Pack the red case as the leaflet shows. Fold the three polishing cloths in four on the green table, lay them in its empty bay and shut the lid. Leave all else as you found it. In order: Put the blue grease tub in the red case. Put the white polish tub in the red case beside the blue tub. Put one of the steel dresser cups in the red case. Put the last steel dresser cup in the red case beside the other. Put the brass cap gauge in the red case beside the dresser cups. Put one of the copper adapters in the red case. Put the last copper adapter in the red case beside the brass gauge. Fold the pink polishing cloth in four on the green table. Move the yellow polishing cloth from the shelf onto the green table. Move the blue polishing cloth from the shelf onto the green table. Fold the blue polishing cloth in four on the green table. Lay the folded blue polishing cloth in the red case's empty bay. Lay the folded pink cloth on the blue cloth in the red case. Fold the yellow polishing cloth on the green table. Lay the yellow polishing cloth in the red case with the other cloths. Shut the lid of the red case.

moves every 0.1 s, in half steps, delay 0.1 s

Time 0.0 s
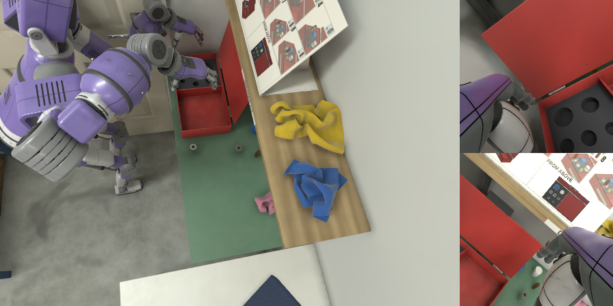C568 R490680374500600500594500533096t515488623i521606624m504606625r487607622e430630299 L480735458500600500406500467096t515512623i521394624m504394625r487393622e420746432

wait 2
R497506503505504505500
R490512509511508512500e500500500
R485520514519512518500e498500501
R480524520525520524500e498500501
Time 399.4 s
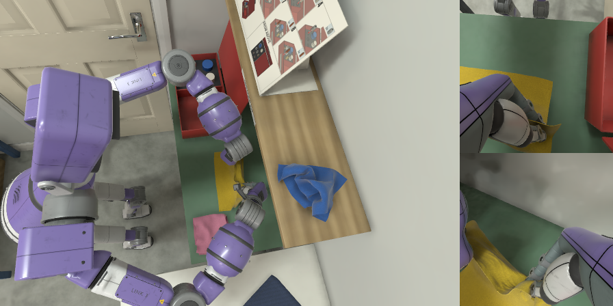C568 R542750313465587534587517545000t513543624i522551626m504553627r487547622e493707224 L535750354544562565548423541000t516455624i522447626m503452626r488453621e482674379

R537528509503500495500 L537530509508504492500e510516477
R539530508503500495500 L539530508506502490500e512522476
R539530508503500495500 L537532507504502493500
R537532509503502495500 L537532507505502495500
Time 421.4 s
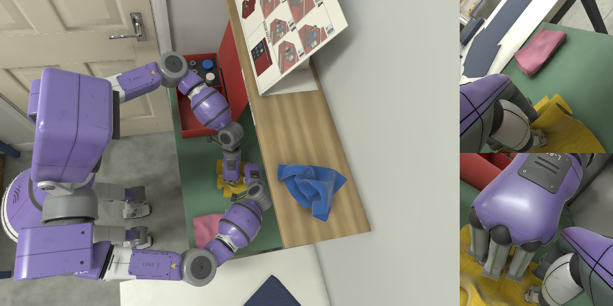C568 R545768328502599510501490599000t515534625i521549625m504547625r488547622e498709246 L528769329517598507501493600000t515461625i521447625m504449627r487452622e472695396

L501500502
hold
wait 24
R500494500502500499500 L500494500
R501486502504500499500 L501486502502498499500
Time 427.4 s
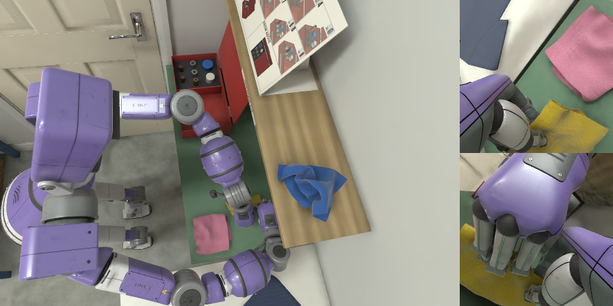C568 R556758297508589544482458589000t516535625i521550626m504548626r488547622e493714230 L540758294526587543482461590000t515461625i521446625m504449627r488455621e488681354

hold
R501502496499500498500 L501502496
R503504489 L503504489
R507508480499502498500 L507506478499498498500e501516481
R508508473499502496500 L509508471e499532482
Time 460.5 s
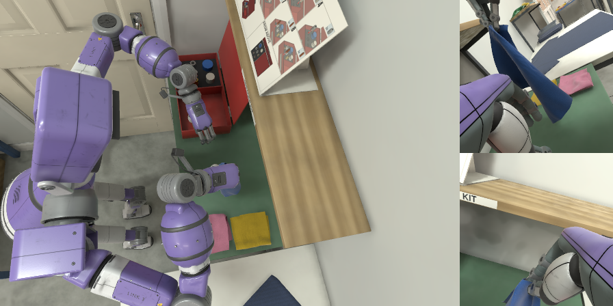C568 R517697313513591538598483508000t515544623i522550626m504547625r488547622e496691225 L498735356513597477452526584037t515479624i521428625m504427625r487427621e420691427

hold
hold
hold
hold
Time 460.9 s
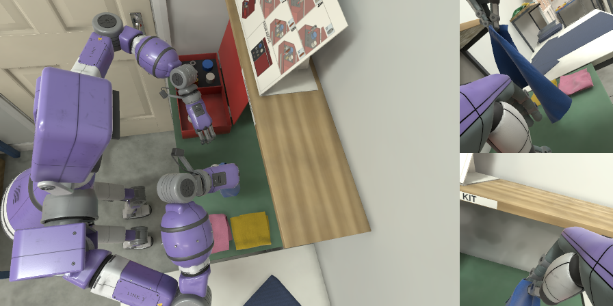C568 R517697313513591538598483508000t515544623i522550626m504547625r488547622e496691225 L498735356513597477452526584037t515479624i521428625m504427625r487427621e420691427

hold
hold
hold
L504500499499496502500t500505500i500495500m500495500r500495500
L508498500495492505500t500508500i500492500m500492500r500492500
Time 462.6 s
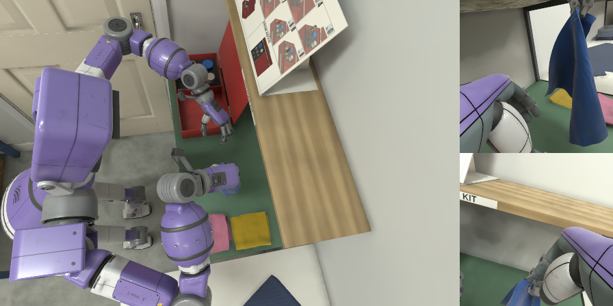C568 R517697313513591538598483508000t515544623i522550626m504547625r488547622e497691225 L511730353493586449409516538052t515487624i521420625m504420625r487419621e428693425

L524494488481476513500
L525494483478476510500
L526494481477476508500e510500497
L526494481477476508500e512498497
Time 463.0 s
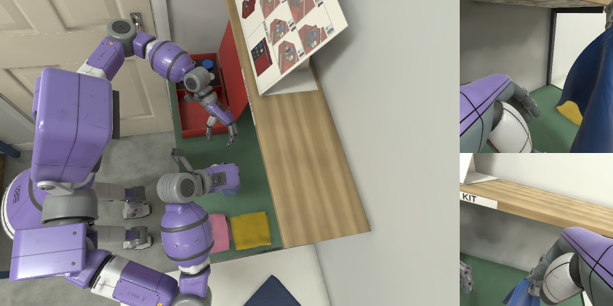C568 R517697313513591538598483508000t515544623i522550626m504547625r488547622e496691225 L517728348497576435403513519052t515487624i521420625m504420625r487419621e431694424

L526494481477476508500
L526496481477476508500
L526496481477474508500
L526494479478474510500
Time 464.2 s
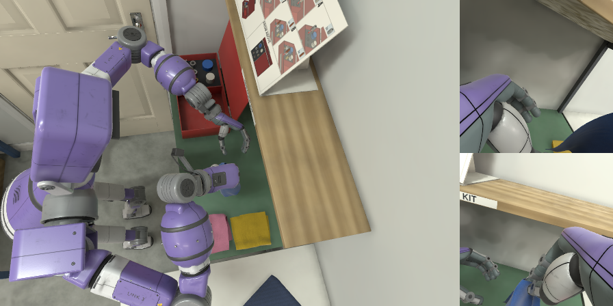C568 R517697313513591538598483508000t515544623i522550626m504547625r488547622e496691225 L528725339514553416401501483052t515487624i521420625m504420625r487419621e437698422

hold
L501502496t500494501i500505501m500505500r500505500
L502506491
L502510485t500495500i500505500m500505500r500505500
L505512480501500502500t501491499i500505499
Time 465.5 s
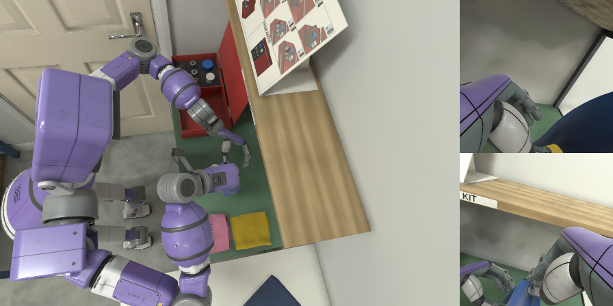C568 R517697313513591538598483508000t515544623i522550626m504547625r488547622e497691225 L530733326514553416401500484039t515480624i521426625m504426625r487425621e446706416

L504510483
L503506489
hold
hold
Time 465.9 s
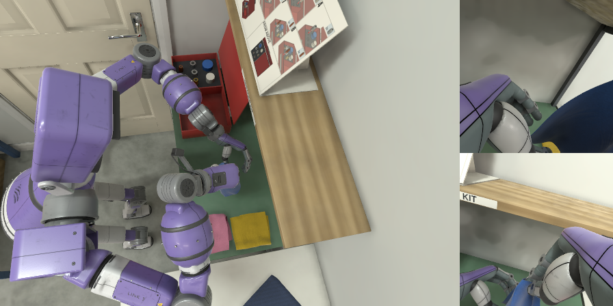C568 R517697313513591538598483508000t515544623i522550626m504547625r488547622e497691225 L531734324514553416401500483039t515480624i521426625m504426625r487425621e447709414

hold
Lt500497500i500503500m500503500r500502500
Lt500495500i500505500m500505500r500505500
Li500505500m500505500
Lt500496500i500505500m500505500r500505500
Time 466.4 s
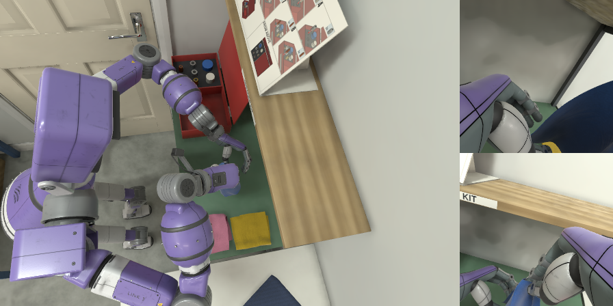C568 R517697313513591538598483508000t515544623i522550626m504547625r488547622e497691225 L531734324514553416401500483031t515476624i521431625m504430625r487429621e447709414

Lt500496500i500505500m500505500r500505500
Lt500496500i500505500m500505500r500505500
Lt500496500i500505500m500505500r500505500
Lt500496500i500505500m500505500r500505500
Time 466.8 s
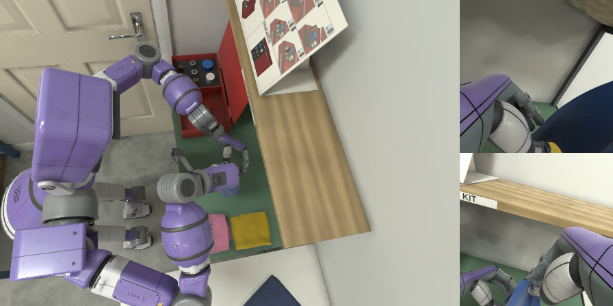C568 R517697313513591538598483508000t515544623i522550626m504547625r488547622e497691225 L531734324514553416401500483020t515472624i521437625m504437626r487435621e447709414

Lt500496500i500505500m500505500r500505500
Lt500496500i500505500m500506500r500505500
Lt500495500i500505500m500506500r500505500
Lt500495500i500506500m500506500r500505500
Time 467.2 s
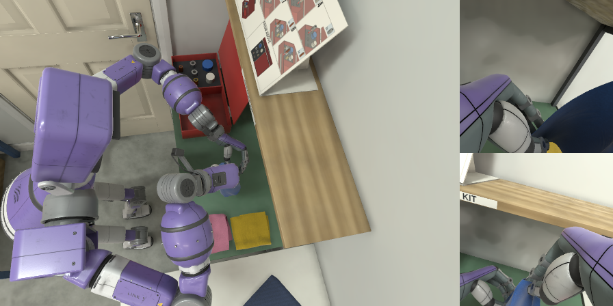C568 R517697313513591538598483508000t515544623i522550626m504547625r488547622e497691225 L531734324514553416401500483008t515467624i521443626m504444626r487442621e447709414

Lt500495500i500506500m500506500r500505500
Lt500495500i500505500r500505500
Lt500495500i500506499m500506500r500505500
Lt500495500i500506499r500505500
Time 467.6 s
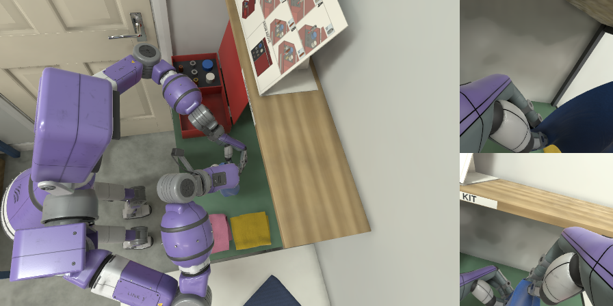C568 R517697313513591538598483508000t515544623i522550626m504547625r488547622e497691225 L531734324514553416401500483000t515462625i521448626m504450626r487448622e447709414

Lt500493499m500504499r500505500
Li500503499
Lt501481493i499511496m501506496
Lt503467484i497519491m501511494
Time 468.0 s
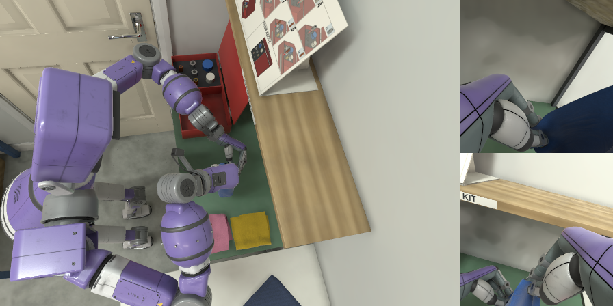C568 R517697313513591538598483508000t515544623i522550626m504547625r488547622e497691225 L531734324514553416401500483000t516461625i522451625m505452626r487453622e447709414

Lt505457475i496525487m501513492
hold
hold
hold
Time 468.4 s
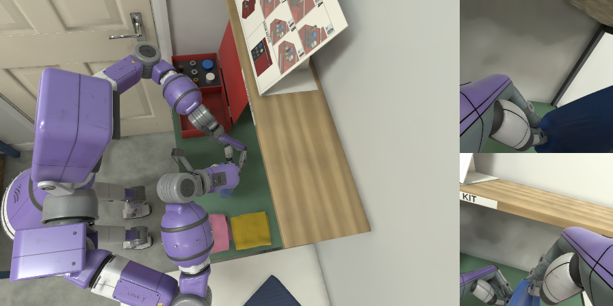C568 R517697313513591538598483508000t515544623i522550626m504547625r488547622e497691225 L531734324514553416401500483000t516459625i522450625m505454625r487453622e447709414

hold
hold
hold
hold
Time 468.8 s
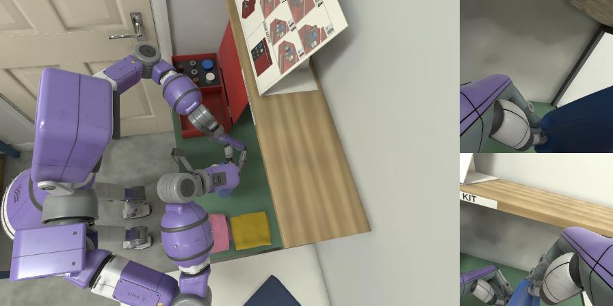C568 R517697313513591538598483508000t515544623i522550626m504547625r488547622e497691225 L531734324514553416401500483000t516459625i522450625m505454625r487453622e447709414

hold
hold
hold
hold
R496502499500498500500 L495498505502502501500
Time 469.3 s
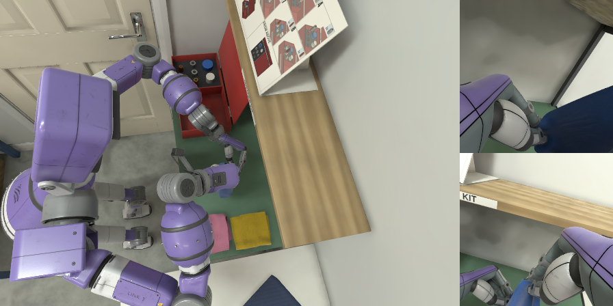C568 R517697313513591538598483508000t515544623i522550626m504547625r488547622e497691225 L531734324514553416401500483000t516459625i522450625m505454625r487453622e447709414

R494504500499496502500 L487496512507504504500
R488506501497492505500 L476490521514506505500
R484508500496488507500 L468486529518510506500t505460476
R481510499494488510500 L465484532520512507500
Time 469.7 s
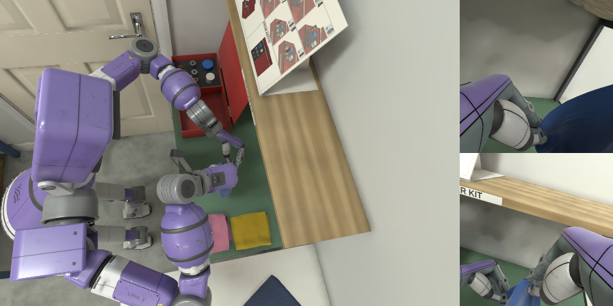C568 R514699313506593537598487515000t515544623i522550626m504547626r488547622e496692224 L525732329507562422401498489000t516459625i522450625m505454625r487453622e445702417

R481510499492486510500 L463484534523512509500
R479512499492486510500 L463484534523512509500
R479512499492486510500 L462482535523512509500
R480512501492486510500t506536479 L461482531521514509500
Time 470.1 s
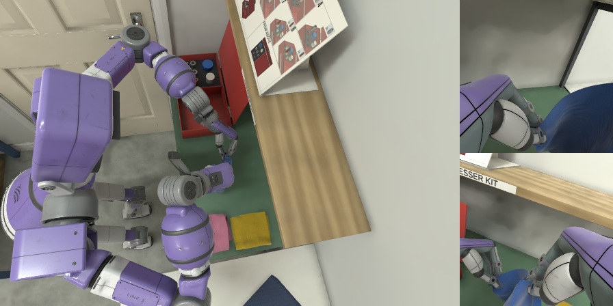C568 R510701313497595532597495524000t515544623i522550626m504547626r488547622e496692224 L518729336499573432400494496000t516458624i522450626m505454625r487453622e440694421

R482510501492486510500 L464482528521514509500
R481512499492486510500 L465482524521514509500t505461477
R481512499492486510500 L466480519521514509500
R481512499490486511500 L465478517521514509500e495472503
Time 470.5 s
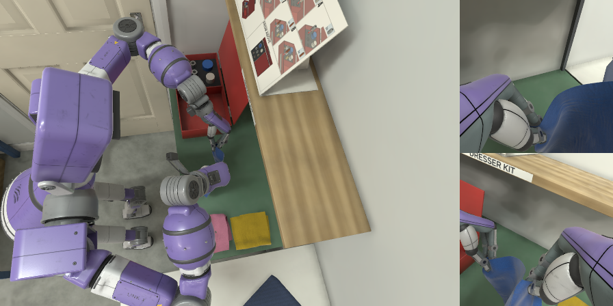C568 R505704312486596525593505535000t514545623i522550626m504547626r488547622e496693224 L508725343486583446401487505000t516458624i522450626m505455624r487453622e437689423

R481514499490486511500 L467478515521516511500
R479514499490486511500 L467480515521516511500
R479514499490486511500 L467480515520514511500
R482514501490486511500 L466480513519514510500
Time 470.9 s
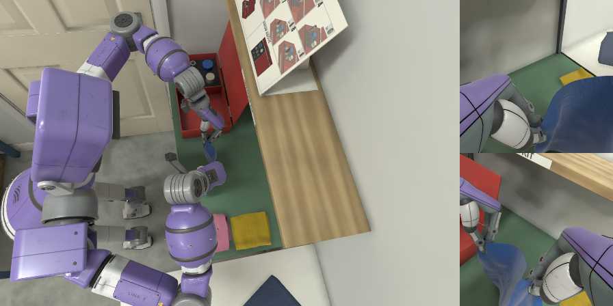C568 R501707312477596518589514543000t514545623i522550626m504548626r488547622e497693226 L502721346476588460403480512000t516458624i522450626m505455624r487453622e437684423

R482514501488486511500 L466480513521516509500
R480514501488486509500 L467482509521516509500
R480514501488486509500 L466484505520516507500
R480516501488486509500 L464484503519518508500
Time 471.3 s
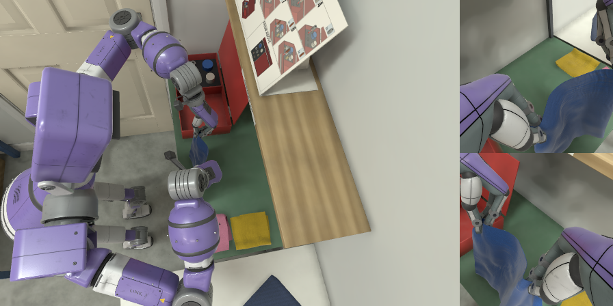C568 R495710312467594505582526551000t514545623i522550626m504548626r488547622e498693229 L493717349467592479407471521000t516457624i522449626m505455624r487453622e438681422

R478514504488486509500 L463484501519518508500
R480514503487488507500e505482513 L467486498519516508500
R482514503487488507500e504470507 L469488500518516506500
R486510502491492506500e503480503 L475490500514512505500
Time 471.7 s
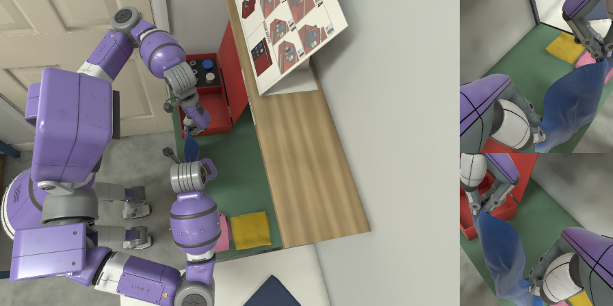C568 R492713312462592495576534555000t514545623i522550626m504548626r488547622e499690231 L486715350462592494410465527000t516457624i522449626m505455624r487453622e441678421

R490506503495494505500 L484492500507508504500
L492498500
L498498501502502499500
L500500500
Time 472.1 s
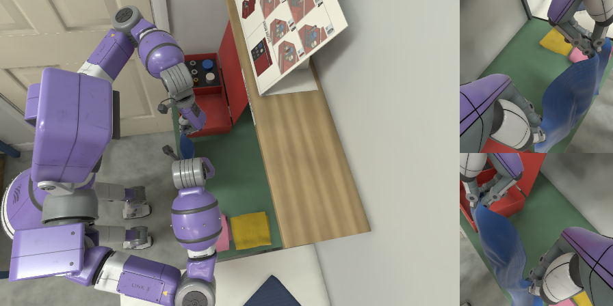C568 R490714312460591492574537557000t514545623i522550626m504548626r488547622e499690232 L484714350460592499412462529000t516457624i522449626m505455624r487453622e442677421

hold
hold
hold
hold
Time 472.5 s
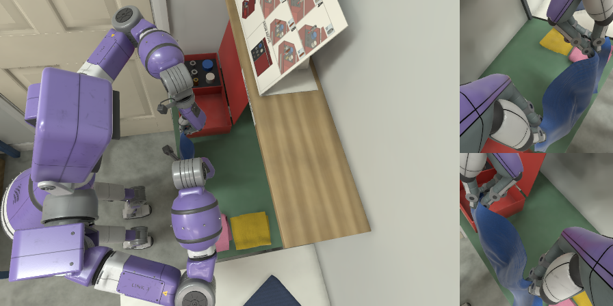C568 R490714312460591492574537557000t514545623i522550626m504548626r488547622e499690232 L484714350461592499412463529000t516457624i522449626m505455624r487453622e442677421

hold
hold
hold
hold
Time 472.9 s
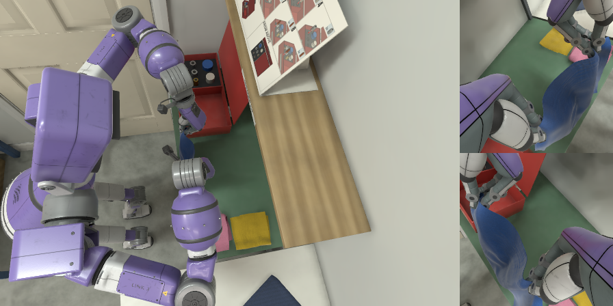C568 R490714312460591492574537557000t514545623i522550626m504548626r488547622e499690232 L484714350460592499412463529000t516457624i522449626m505455624r487453622e442677421

hold
hold
hold
hold
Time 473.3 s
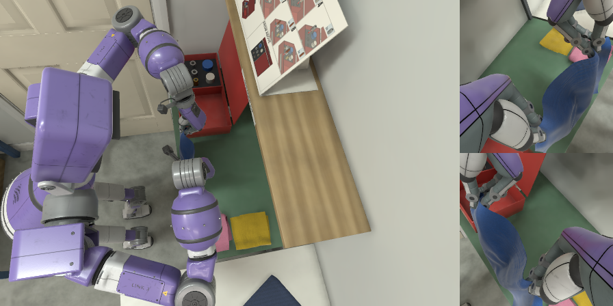C568 R490714312460591492574537557000t514545623i522550626m504548626r488547622e499690232 L484714350460592499412463529000t516457624i522449626m505455624r487453622e442677421

hold
hold
hold
hold
hold
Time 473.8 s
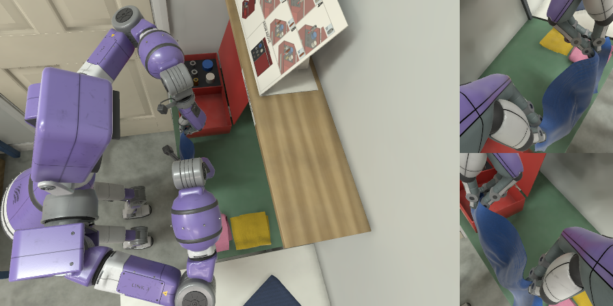C568 R490714312460591492574537557000t514545623i522550626m504548626r488547622e499690232 L484714350461592499412463529000t516456624i522449626m505455624r487453622e442677421

hold
hold
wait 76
R501506496 L500506500500498500500
R504514491 L502514499502494499500
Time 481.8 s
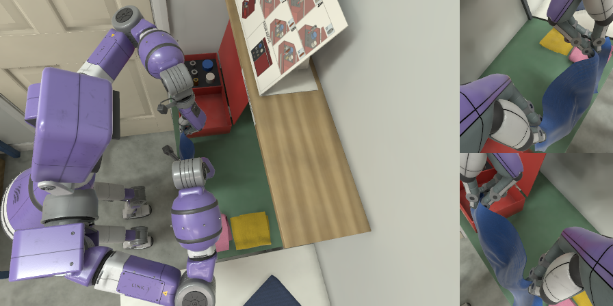C568 R490714312460591492574537557000t514545623i522550626m504548626r488547622e499690232 L484714350461592499412463529000t516456624i522449626m505455624r487453622e442677421

R511524485501500502500 L508524498504490499500
R516530483503502503500 L512532497504488501500
R523534486503502503500 L520536499504486501500
R530534490502502501500 L529534501504486499500
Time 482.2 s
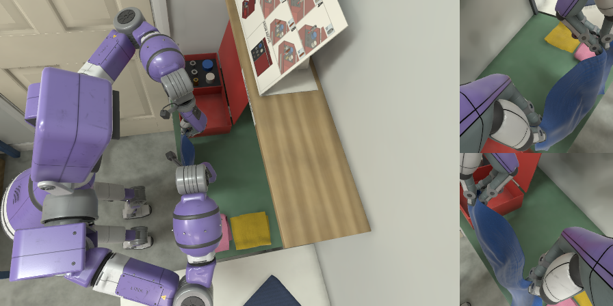C568 R493719309459591493574537557000t514545623i522550626m504548626r488547622e497694227 L486719350460592498410462521000t516456624i522449626m505455624r487453622e444679420

R538530494 L536530503503488497500e515504494
R541522500504500499500 L538524504501490496500
R544516503505500495500 L543516505500492492500
R545514505506500492500 L545512507501492489500
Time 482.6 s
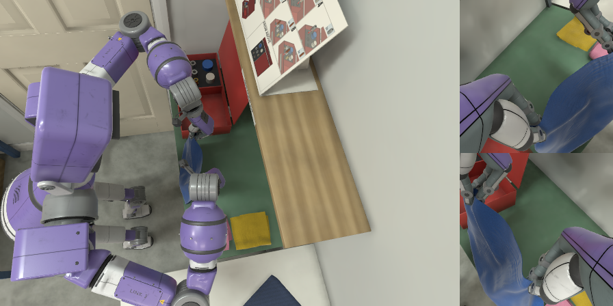C568 R501725308459591496574536557000t514545623i522550626m504548626r488547622e496698225 L494725351463593496408463513000t516456624i522449626m505455624r487453622e447680418

R547512506506500492500 L547510506501492489500
R549510504506500492500 L547510506501494489500
R547510506506500492500 L547512506501494489500
R547510504508500492500 L545512507499492490500
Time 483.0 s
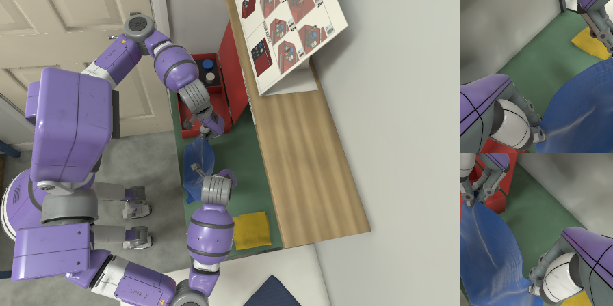C568 R513728309465593500576529559000t514545623i522550626m504548626r488547622e495700225 L506728352471596495404471507000t516456624i522449626m505455624r487453622e450682416

R543516505508500490500 L543516507499494490500
R543520505508502490500 L541522508501496487500e504506499
R539526506508500490500 L539526506501498487500
R536530505508500490500 L537528507499500488500
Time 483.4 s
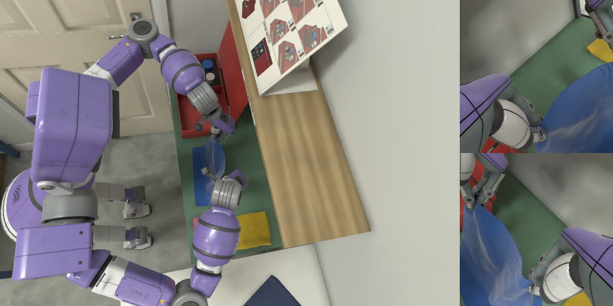C568 R521731311470595505577521560000t514545623i522550626m504548626r488547622e494703225 L514732353478597494403478504000t516456624i522449626m505455624r487453622e452684415

R536532505508500490500 L535532507499500488500
R537532507508500490500 L535532507500500485500
R537532507508500490500e495514497 L534532505500500485500
R536532505508500490500 L535532507499500488500
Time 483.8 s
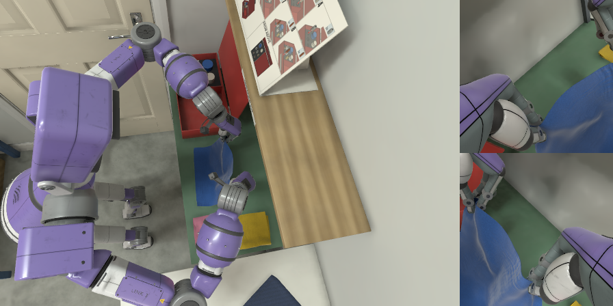C568 R530739312478597510578511561000t514545623i522550626m504548626r488547622e493706225 L523739355488599494401488504000t516456624i522449626m505455624r487453622e453688415

R536534503508502492500 L535534507499500488500
R534536505508502492500 L534536505499500488500
R533534506506500490500 L533536506499500488500
R530536505506500492500 L531538506499498490500
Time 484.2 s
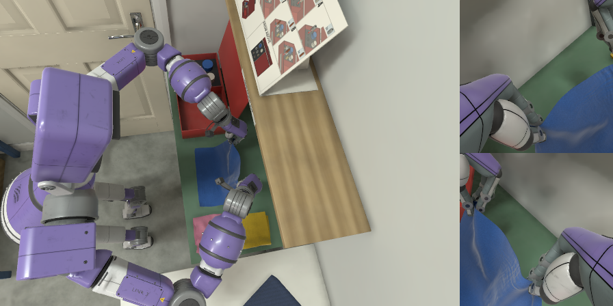C568 R537746313483597515579504561000t514545623i522550626m504548626r488547622e492711225 L530746356495600493400495505000t516456624i522449626m505455624r487453622e454692414

R532536504508500492500 L531536506499498490500e508514492
R533538506508500492500 L533536506499500488500
R533538506506500492500 L533536506501500487500
R530538505506500492500 L529540507501500489500
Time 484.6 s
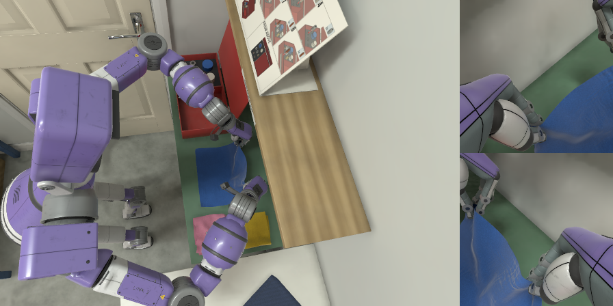C568 R545754314489597519579497561000t514545623i522550626m504548626r488547622e491715227 L537754357502600493400503504000t516456624i522449626m505455624r487453622e456696412

R530538505506500492500 L529538507499500490500
R528538505506502492500 L528538505500500492500
R528538505504502493500 L528538503500500492500
R526536504504500493500 L526536504500500492500
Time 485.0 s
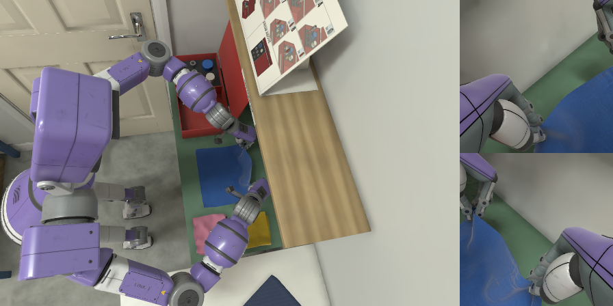C568 R552763316495597523579490561000t514545623i522550626m504548626r488547622e490719230 L544764358509599493401510505000t516456624i522449626m505455624r487453622e458702409

R519526503505500495500 L519526503498500492500
R513518501 L511516503
L505508503
hold
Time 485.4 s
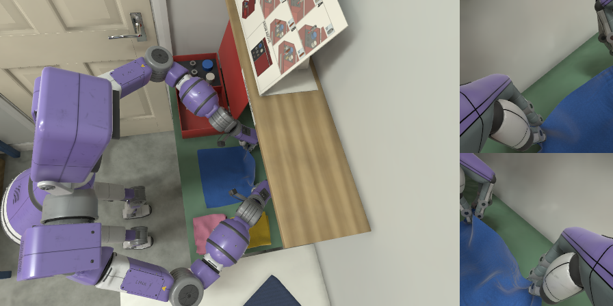C568 R555767316497597525578487561000t514545623i522550626m504548626r488547622e490721232 L547768359513599492401513504000t516456624i522449626m505455624r487453622e458704408

R500500500
hold
hold
R496494499501502498500 L496494499
R491488498 L492488500499500498500
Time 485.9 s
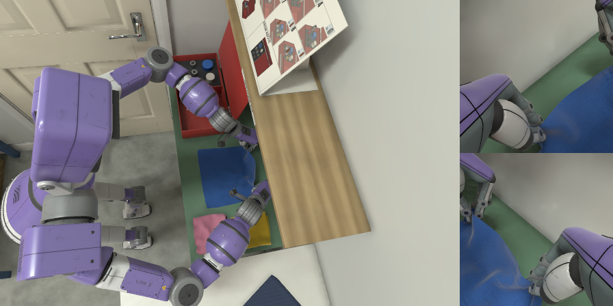C568 R555766316498597526579486560000t514545623i522550626m504548626r488547622e489721231 L547767359513599492401513504000t516456624i522449626m505455624r487453622e458704408

R485478498501504498500 L487476499499502496500
R481470497501506496500 L481470499499502496500
R476466496503508495500e495494472 L477464498498504494500e480480520
R472468495503508495500 L475466498498504494500
